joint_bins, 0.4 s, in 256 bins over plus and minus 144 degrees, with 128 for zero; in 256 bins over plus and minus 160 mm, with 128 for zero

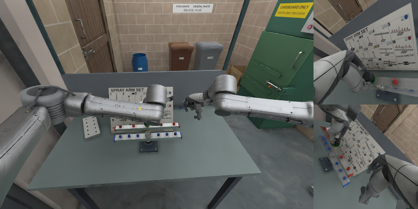R joints 62 70 -64 124 58 -57 47, 627 -211 243, 1 1 -100, 88 47 1, 29, tips 15 19 122, 17 81 123, 7 47 80, -11 43 71. L joints 82 31 -83 109 54 -103 126, 637 15 212, 0 0 -100, -84 -54 0, 20, tips 14 -23 134, 17 -72 135, 6 -47 80, -11 -44 71. Torso joints 785. Base. Head -4 37. Camera 144 -7 678, 80 -5 -60, -6 -100 0

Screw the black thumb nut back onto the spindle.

128 128 128 128 128 128 128 72 128 128 128 128 128 128 128 128 128 128 128 128 128 137 125 135 120 151 100 7 128 123 128 129 133 127 128 128 124 128 128 124 125 128 128 128 128 128
